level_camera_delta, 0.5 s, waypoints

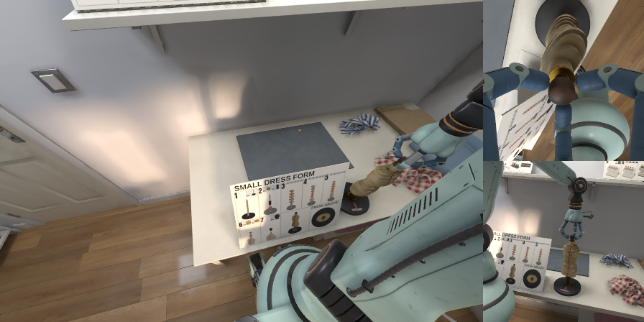R 505 421 282, 1 100 0, 12 0 -99, 31, tips 0 -24 133, 20 12 132, -20 12 133. Base. Camera 725, 0 82 57, 100 0 0

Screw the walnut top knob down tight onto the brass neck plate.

R500500501499376500501t500500500i500500500m500500500 B500500500
